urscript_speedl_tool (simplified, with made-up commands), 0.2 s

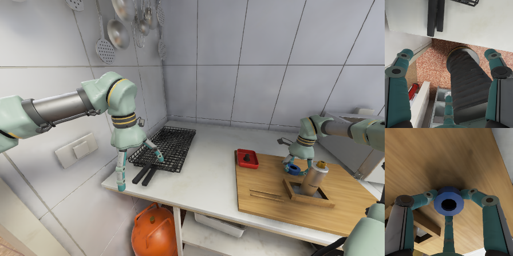R 499 462 483, 0 100 0, 99 0 11, 49, tips 0 -33 146, 28 16 146, -28 16 146. L -186 297 326, 0 100 0, 90 0 43, 142, tips 0 82 147, 71 -41 147, -71 -41 147. Base. Camera 499, 0 44 90, 100 0 0

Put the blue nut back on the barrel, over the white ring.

right: speedl(in_tool([0.000, 0.001, -0.075, 0.00, 0.00, 0.00]), a=5)
right: rq_move(192)
right: set_thumb([0.000, 0.000, 0.000])
right: set_index([0.000, 0.000, 0.000])
right: set_middle([0.000, 0.000, 0.000])
left: speedl(in_tool([0.000, 0.000, 0.000, 0.00, 0.00, 0.00]), a=5)
left: rq_move(0)
left: set_thumb([0.000, 0.000, 0.000])
left: set_index([0.000, 0.000, 0.000])
left: set_middle([0.000, 0.000, 0.000])
set_base([0.000, 0.000, 0.00])
